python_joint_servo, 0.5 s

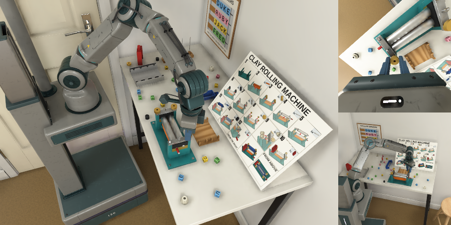R joints 21 43 -61 89 39 72 130, 338 -469 119, 0 1 -100, 62 78 1, 23. Torso joints 432. Camera 24 -932 796, 32 62 -72, 89 -46 0
arm.servo_j([0.374, 0.755, -1.059, 1.548, 0.686, 1.256, 2.270])
arm.gripper.move(0.023)
torso.move(0.432)

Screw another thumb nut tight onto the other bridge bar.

arm.servo_j([0.397, 0.728, -1.008, 1.547, 0.643, 1.236, 2.075])
arm.gripper.move(0.033)
